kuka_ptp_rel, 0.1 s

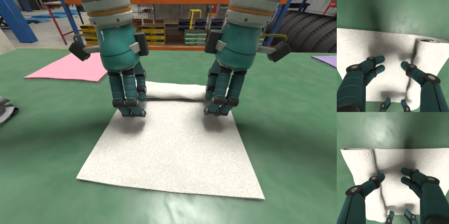R joints 99 50 -102 108 -88 56 79, 419 -96 857, 0 10 -99, -100 6 0, 34, tips 0 -26 146, 12 25 147, -12 25 147. L joints 88 46 -85 106 -95 70 73, 414 64 857, 0 -10 -99, 100 -9 0, 34, tips 0 26 145, 12 -25 147, -12 -25 147. Torso joints 478. Base. Head 0 43. Camera 191 0 1037, 73 0 -68, 0 -100 0

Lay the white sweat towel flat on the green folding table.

R: PTP_REL {A1 0.33, A2 0.23, A3 0.27, A4 0.02, A5 0.51, A6 0.37, A7 -0.30}
R: GRIP(37.0)
R: SET_thumb({thumb_x 0.0, thumb_y -3.4, thumb_z 0.0})
R: SET_index({index_x 0.0, index_y 2.1, index_z -0.1})
R: SET_middle({middle_x 0.0, middle_y 1.9, middle_z -0.1})
L: PTP_REL {A1 0.36, A2 0.10, A3 0.30, A4 -0.21, A5 0.55, A6 0.34, A7 -0.34}
L: GRIP(36.6)
L: SET_thumb({thumb_x 0.0, thumb_y 2.1, thumb_z 0.0})
L: SET_index({index_x 0.0, index_y -2.1, index_z -0.1})
L: SET_middle({middle_x 0.0, middle_y -1.3, middle_z -0.3})
